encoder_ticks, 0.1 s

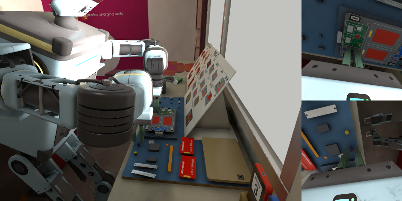R joints 112 27 -102 126 -98 80 11, 337 -72 45, 0 0 -100, -100 1 0, 18. L joints 106 43 -94 126 -100 86 -96, 378 157 53, 1 0 -100, 0 -100 0, 8. Torso joints 436. Base. Camera 491 -656 460, -16 90 -40, 99 15 -4
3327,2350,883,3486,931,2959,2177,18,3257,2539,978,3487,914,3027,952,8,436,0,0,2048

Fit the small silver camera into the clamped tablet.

3329,2351,884,3488,933,2960,2177,18,3257,2539,980,3487,918,3027,952,18,435,0,0,2048
